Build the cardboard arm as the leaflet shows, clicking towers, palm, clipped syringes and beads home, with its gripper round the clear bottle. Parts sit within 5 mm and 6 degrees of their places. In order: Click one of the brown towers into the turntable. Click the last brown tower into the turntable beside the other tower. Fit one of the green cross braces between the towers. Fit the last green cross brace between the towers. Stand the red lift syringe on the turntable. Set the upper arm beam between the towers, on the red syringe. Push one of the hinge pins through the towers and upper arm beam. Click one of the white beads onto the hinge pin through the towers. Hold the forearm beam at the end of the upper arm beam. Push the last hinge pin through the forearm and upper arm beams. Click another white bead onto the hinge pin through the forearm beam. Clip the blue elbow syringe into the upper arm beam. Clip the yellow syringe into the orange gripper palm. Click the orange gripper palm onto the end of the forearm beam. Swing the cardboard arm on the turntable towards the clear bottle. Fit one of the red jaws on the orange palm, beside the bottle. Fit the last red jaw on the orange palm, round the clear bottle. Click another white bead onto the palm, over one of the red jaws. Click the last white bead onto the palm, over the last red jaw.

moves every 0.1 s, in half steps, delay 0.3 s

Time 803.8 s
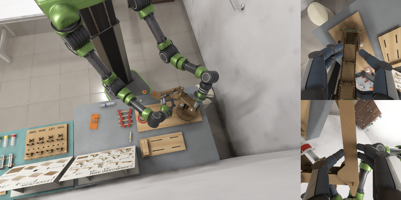C569 R526775364522528593423447534025t500478645i512521646m488519646e437755378 L570769353500600501459500409037t500528645i512473646m488473646e526742432

hold
L500518503497498500500
L502534507493498502500
L502538507493498502500
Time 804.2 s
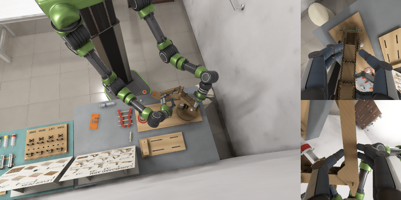C569 R526775365522528593423447534025t500478645i512521646m488519646e437755378 L570769353500600501459501409037t500528645i512473646m488473646e525742432

L500530506
L499522504
L499518501
hold
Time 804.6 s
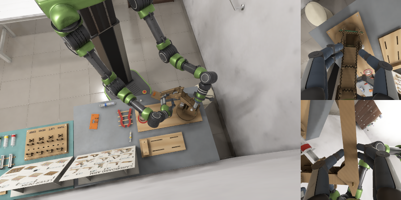C569 R526775365522528593423447534025t500478645i512521646m488519646e437755378 L570774353499600498460497408037t500528645i512473646m488473646e524745434

Li500499501m500499501
L497512500503500500500t500501501
L497512500506500497500i500498501
L497512500508500497500
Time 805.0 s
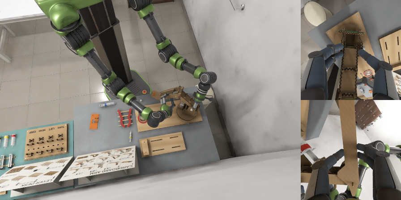C569 R526775365522528593423447534025t500478645i512521646m488519646e437755378 L570775353500600497461497408037t500528645i512474646m488474646e524745434

L497512500510500495500i500498501
Lm500499501
L499512501t500502501
Li500501500m500501500
